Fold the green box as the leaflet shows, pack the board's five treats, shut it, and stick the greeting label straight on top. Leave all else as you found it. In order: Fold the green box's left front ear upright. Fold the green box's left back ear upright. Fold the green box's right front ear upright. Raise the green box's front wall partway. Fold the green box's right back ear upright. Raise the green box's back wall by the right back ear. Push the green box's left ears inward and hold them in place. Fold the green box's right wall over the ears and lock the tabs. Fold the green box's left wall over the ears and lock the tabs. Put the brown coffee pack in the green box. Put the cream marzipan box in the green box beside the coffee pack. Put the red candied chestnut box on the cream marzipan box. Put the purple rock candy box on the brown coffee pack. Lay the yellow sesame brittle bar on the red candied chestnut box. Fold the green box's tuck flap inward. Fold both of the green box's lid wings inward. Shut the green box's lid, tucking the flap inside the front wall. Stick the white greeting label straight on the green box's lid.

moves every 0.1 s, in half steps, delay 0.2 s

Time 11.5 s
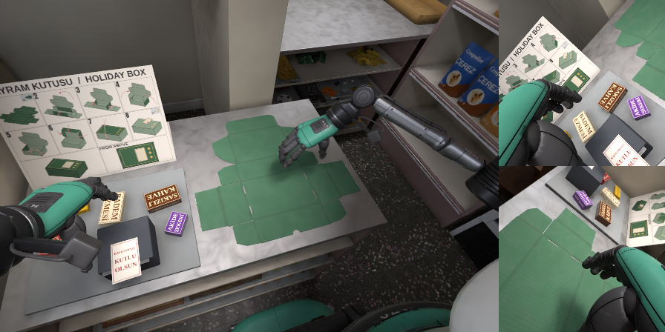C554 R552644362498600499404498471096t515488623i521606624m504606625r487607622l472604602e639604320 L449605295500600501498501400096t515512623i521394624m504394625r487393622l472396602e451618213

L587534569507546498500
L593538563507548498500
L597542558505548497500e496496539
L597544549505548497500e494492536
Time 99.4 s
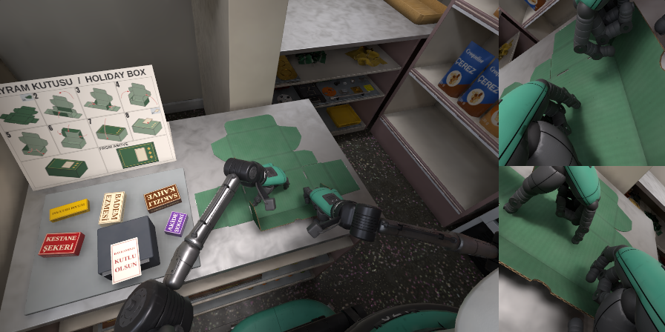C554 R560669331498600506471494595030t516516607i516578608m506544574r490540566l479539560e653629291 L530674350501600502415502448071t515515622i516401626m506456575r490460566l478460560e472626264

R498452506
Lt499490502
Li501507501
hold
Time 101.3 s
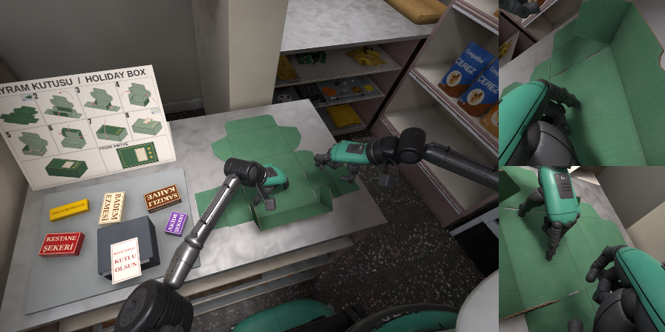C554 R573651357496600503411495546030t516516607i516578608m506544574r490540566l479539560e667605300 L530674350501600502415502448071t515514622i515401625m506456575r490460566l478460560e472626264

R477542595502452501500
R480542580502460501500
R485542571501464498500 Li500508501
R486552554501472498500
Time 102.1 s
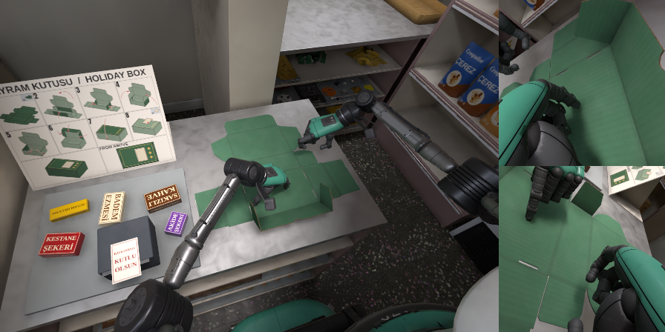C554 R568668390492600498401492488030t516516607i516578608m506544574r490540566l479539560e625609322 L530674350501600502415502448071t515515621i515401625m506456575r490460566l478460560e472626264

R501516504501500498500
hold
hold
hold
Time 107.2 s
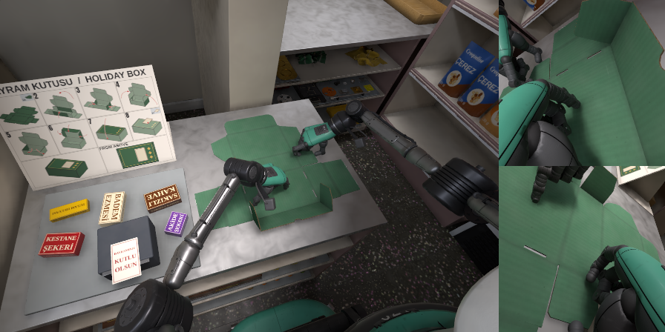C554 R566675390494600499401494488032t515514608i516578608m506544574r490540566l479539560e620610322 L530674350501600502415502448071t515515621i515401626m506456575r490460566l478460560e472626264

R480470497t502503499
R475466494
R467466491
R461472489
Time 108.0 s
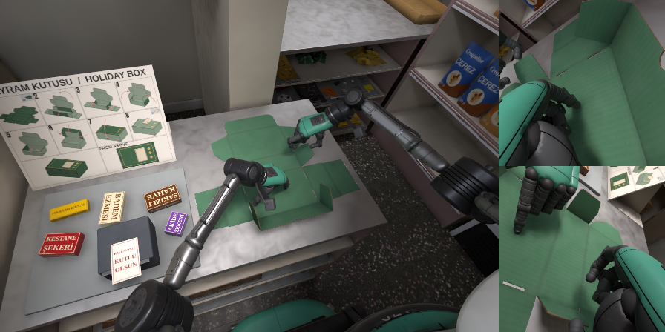C554 R558663388494600500401494488030t516516607i516578608m506544574r490540566l479539560e623609322 L530674350501600502415502448071t515515622i515401626m506456575r490460566l478460560e472626264

R443546481t501497501
R454554487t501493502 Lt502493502
R461540491t500496501 Li501508502
R471536492t499497501
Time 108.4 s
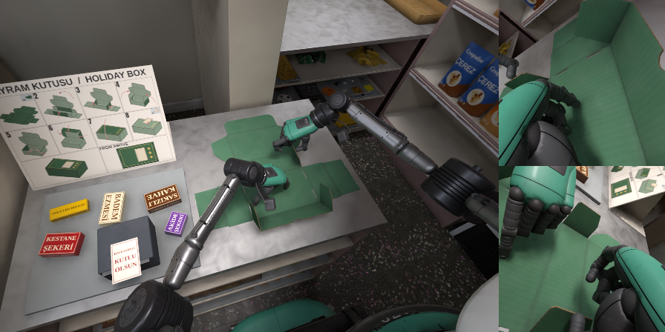C554 R546666383495600499401495488027t517519606i516578608m506544574r490540566l479539560e617611322 L530674350501600502415502448071t515514621i516401625m506456575r490460566l478460560e472626264

R479538495
R484536499t499499500
R491522501
R499506504 Li500508502
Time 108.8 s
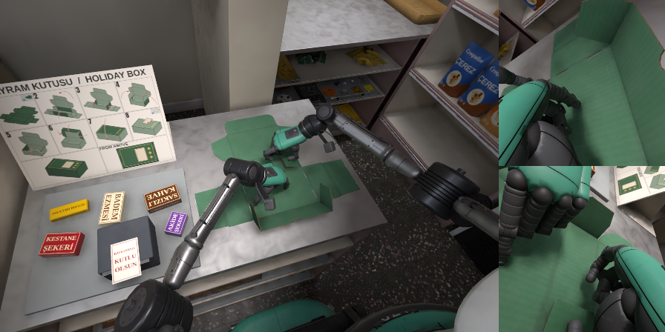C554 R540674381494600499401494488032t516514607i516578608m506544574r490540566l479539560e611613321 L530674350501600502415502448071t515514622i516401625m506456575r490460566l478460560e472626264

R511486506t499501500
R526464511e537490508
R544454519 Li501507501
R558464522
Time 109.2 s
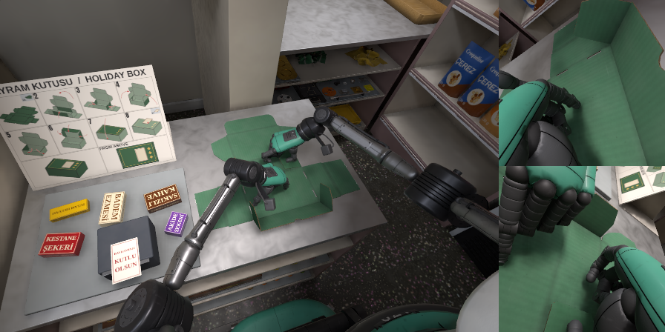C554 R540674381494600499401494488032t516514607i516578608m506544574r490540566l479539560e610613320 L530674350501600502415502448071t515514622i516401626m506456575r490460566l478460560e472626264

R562484523 Li500506501
R557502525500500500500 Lt502493501
R543518535507498498500
R526526542512498496500t500501500
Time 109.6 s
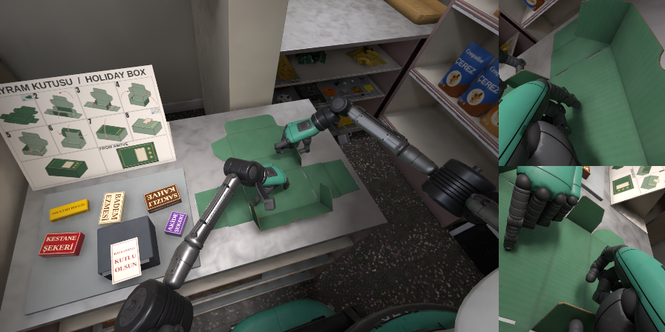C554 R552667385493600499401493488031t516515607i516578608m506544574r490540566l479539560e620611322 L530674350501600502414502448071t515514622i516401625m506456575r490460566l478460560e472626264

R511520531510498495500
Li500507502
R501504504503500499500
R499502504
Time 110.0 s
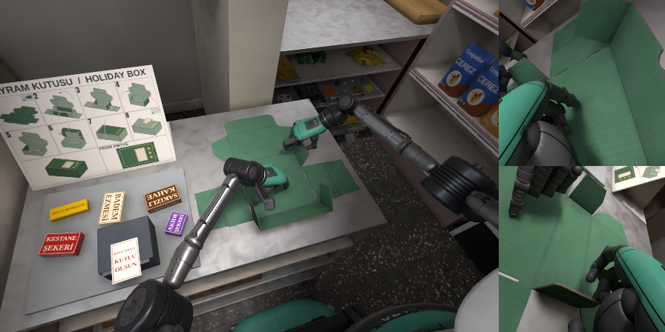C554 R557670391495600505401496486030t516516607i516578608m506544574r490540566l479539560e618609323 L530674350501600502414502448071t515514621i516401625m506456575r490460566l478460560e472626264

Li500507501
Li500506501
Li500505501
Lt503493502i500504501
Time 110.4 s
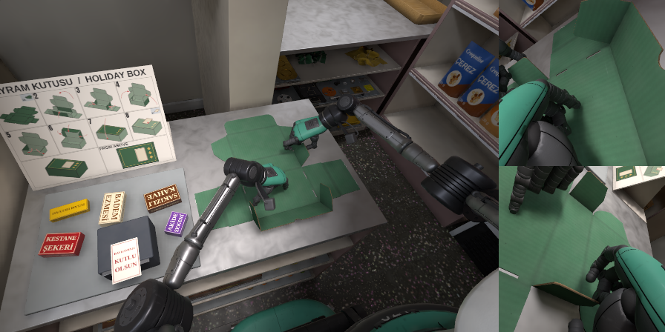C554 R557670392496600507401497486030t516516607i516578608m506544574r490540566l479539560e618609323 L530674350501600502414502448071t515514621i515401626m506456575r490460566l478460560e472626264

Rt500501499i500498500
Rt501504499i501495500
hold
Rt501505500i501495500 Li500503500
Ri500495500 Li500502500
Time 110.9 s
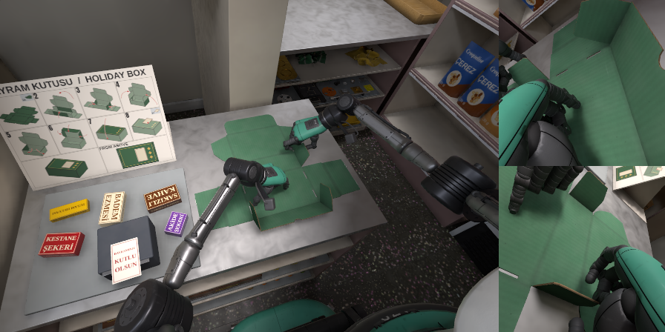C554 R557670392496600507401497486026t516518607i516575608m506544574r490540566l479539560e618609323 L530674350501600502414502448071t516514622i515401626m506456575r490460566l478460560e472626264

Rt500503500i500495500
Ri500495500
Rt500502500i500495500 Lt503494501i500503501
Rt501503500i501495500 Li500504501
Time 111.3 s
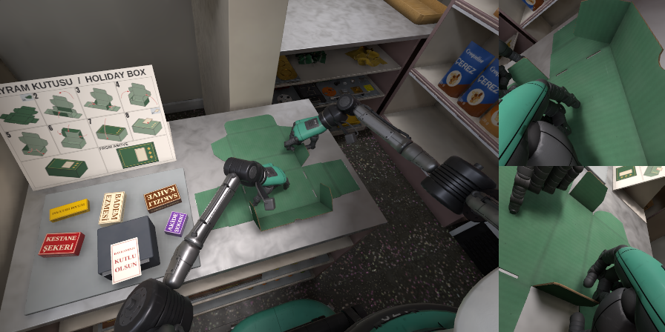C554 R557670392496600507401497486019t517522607i517569608m506544574r490540566l479539560e618609323 L530674350501600502414502449071t516514622i515401625m506456575r490460566l478460560e472626264

Rt501504500i501495500
Rt501504500i501495500 Lt503494501
Rt500504500i500495500 Li500505501
Rt500504500i500495500
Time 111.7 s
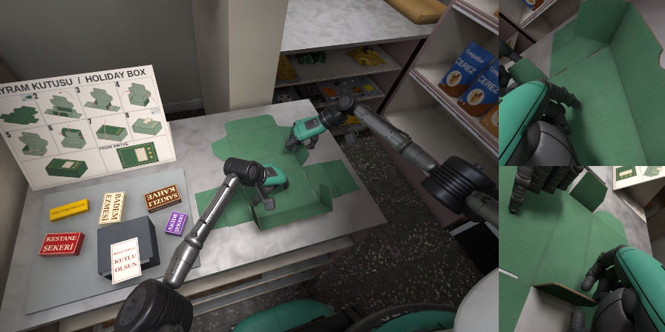C554 R557670392496600507401497486013t517526607i518563608m506543574r490540566l479539560e618609323 L530674350501600502414501449071t516514622i516400625m506456575r490460566l478460560e472626264

Rt500504500i500495500
Rt500504500i501495500 Li500506501
Rt500504500i501495500
Rt500504500i501495500
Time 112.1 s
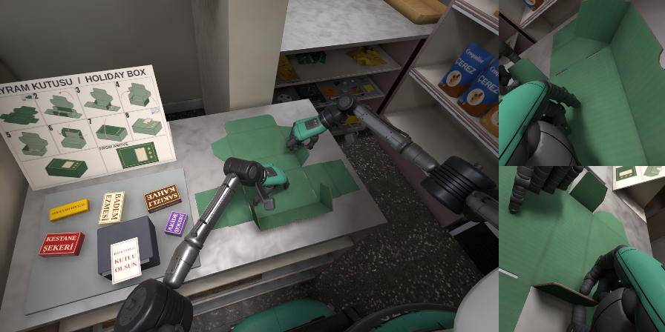C554 R557670392496600507401497486004t517531607i518557608m506543574r490540566l479539560e618609323 L530674350501600502414501449071t516514622i516401625m506456575r490460566l478460560e472626264

Rt500504499i500496499 Li500507502
Rt500504499i500497499 Li500508502
Rt500504500
Rt501501498i501497498
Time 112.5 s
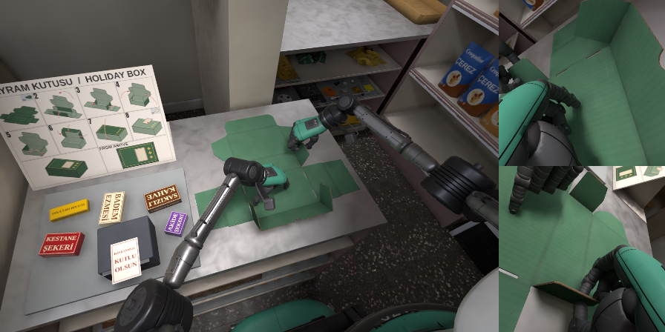C554 R557670392496600507401497486000t517535607i519552608m506543574r490540566l479539560e618609323 L530674350501600502414502449071t516514622i515401625m506456575r490460566l478460560e472626264

Rt501506496i501493496m500500497r500500497l500500498
Rt501510493i502489493
Rt501511494m500500497r500500497l501500497
Rt501509495i502490494m500500497r500500497l501500497
Rt501511495i502489494m500500497r500500497
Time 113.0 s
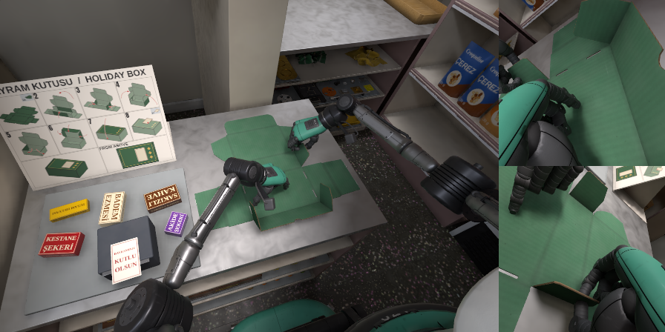C554 R557670392496600506401497486000t517536606i519551607m506544571r490540564l479539558e618609323 L530674350501600502414502449071t516514622i516401626m506456575r490460566l478460560e472626264

R503498499504500501500t501512494i502488493m500500497r500500497l500500498
R505488491512496502500t502513492i503487491m500500497r500500497l500500498
R510480482520494503500m500500497l500500498
R513478473526494504500t502513492m500500497r500501497l500501498
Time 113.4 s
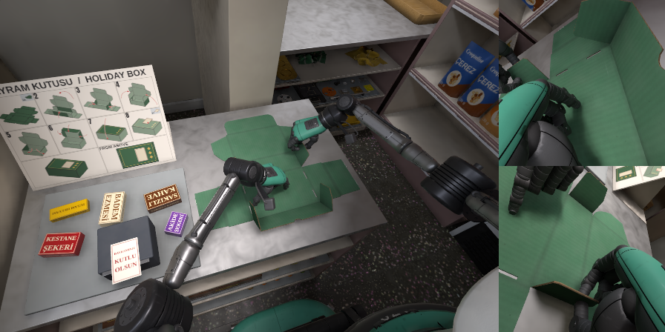C554 R557670392495600507401496486000t517536606i519551608m506544569r490540561l479539555e619610322 L530674350501600502414502449071t516514622i516401626m506456575r490460566l478460560e472626264

R515478467528494505500m500500497l500501498 Li499507501
R515480461530492506500
R516486459530492506500m500501498r499501499l500501499e580506461
R516494457529492508500 Li497508501
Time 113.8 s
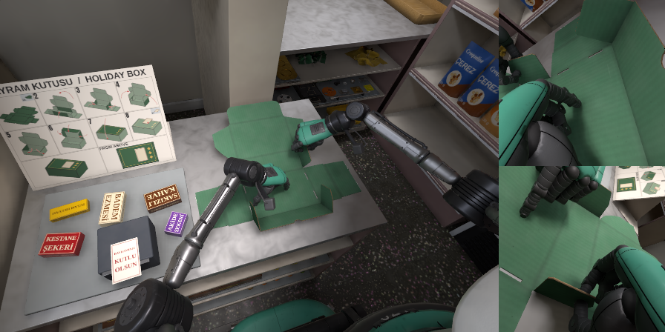C554 R559665386491596527402497480000t518537606i519551608m506544565r491541557l479540552e638615315 L531674350501600501414502449071t515514622i517401626m506456575r490460566l478460560e472626264

R517504455529494508500
R516512457527498507500r500502499l500501499
R515518461525500506500
R515522469522500505500 Li497508502
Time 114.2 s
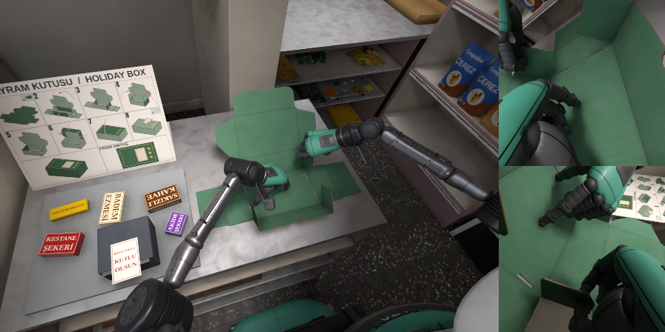C554 R561663378485587546403496475000t518538606i519551608m506545563r490541557l478541551e652616306 L531674350501600501414502449071t515514622i516401625m506456575r490460566l478460560e472626264

R512522477516500503500
R509520486508500503500
R506516496 Li498507501
R504512501 Li499505500
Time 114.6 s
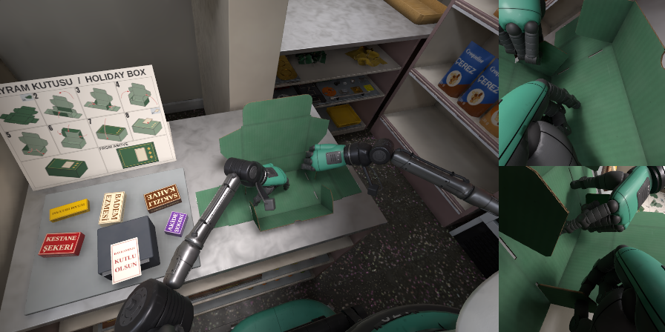C554 R563664372481580558404496474000t518538606i519551608m506545563r490543556l478542551e658616301 L531674349501600501414501449070t515514622i515402626m506456575r490460566l478460560e473626264

Li499504500
Li499503500
hold
Li499504501
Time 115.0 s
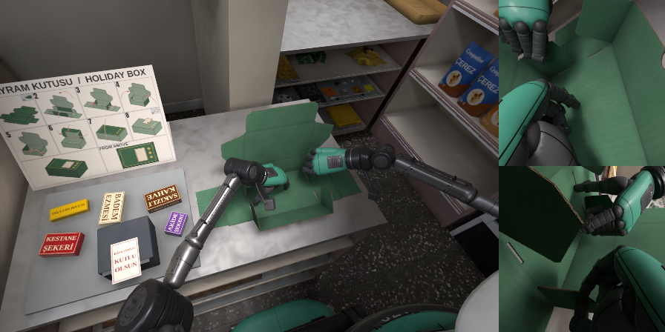C554 R563665371480579559404496474000t518538606i519551608m506545563r490543556l478542551e659616300 L531674349501600501414502449070t515514622i515401625m506456575r490460566l478460560e473626264

Li499505501
Li499506501
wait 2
Li499507502
R503512505
Li499508502
hold
R503512505499502497500 Li500507501
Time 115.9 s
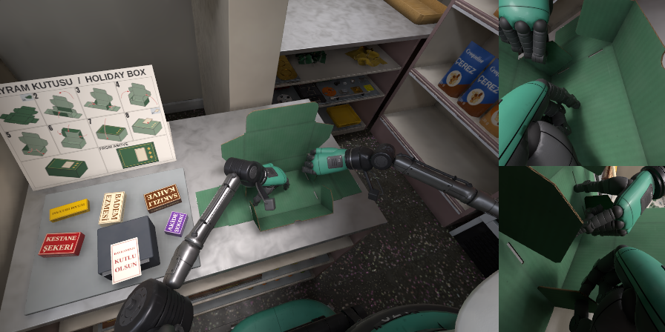C554 R563665371480579559404496474000t518538606i519551608m506545563r490543556l478542551e659616300 L530674349501600501414501449070t515514622i515401626m506456575r490460566l478460560e472626264

Li500506501
Li500505501
Li499505501
hold
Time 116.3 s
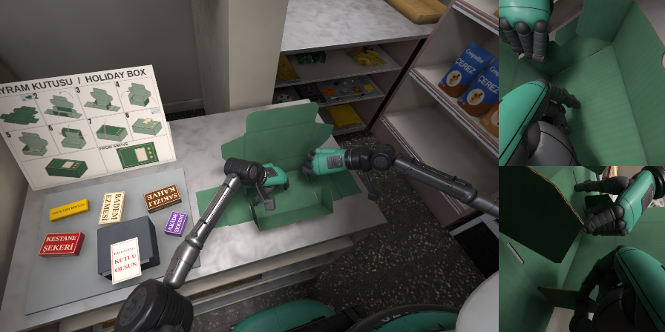C554 R563665371481579559404496474000t518537606i519551607m506545563r490543556l478542551e659616300 L530674349501600502414502449070t515514622i515401626m506456575r490460566l478460560e472626264

hold
Li499505501
hold
Li499504501
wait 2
Li499503500
Rt501512494
Li499502500
hold
Li499503501
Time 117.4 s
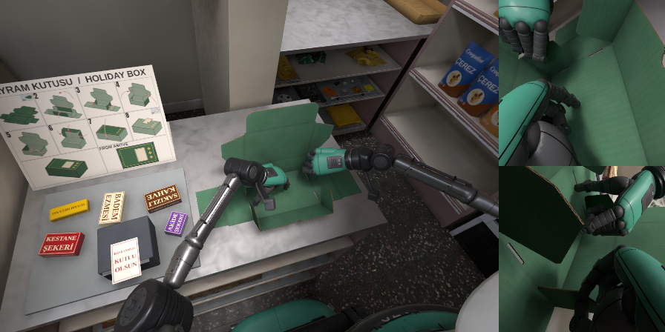C554 R563665371481579559403496474000t517537606i519551607m506545563r490543556l478542551e659616300 L530674349501600501414501449070t515513622i515401625m506456575r490460566l478460560e472626264

Li499504501
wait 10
L500516500501498498500
L502498501500500500500
R504512506 L502474501
L502446501t501498501
L503410497t498502501i501495499
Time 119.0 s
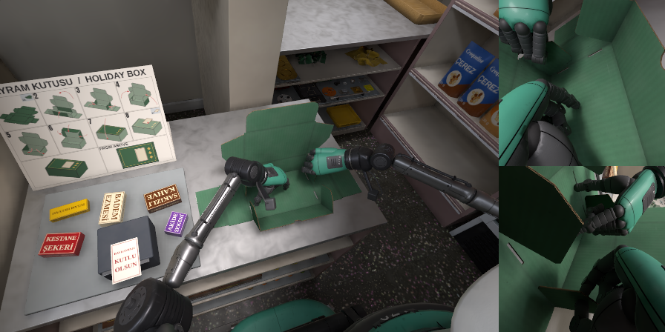C554 R563665371481579559403496474000t517538606i519551607m506545563r490543556l478542551e659616300 L530673349500600501414500449065t518509623i514403626m506456575r490460566l478460560e472626264

R502508501 L503386492t497503501i501491498
L500372487501502498500t498503500
L499380478504504493500t498502500i500495499
R501510503 L489424450515512475500
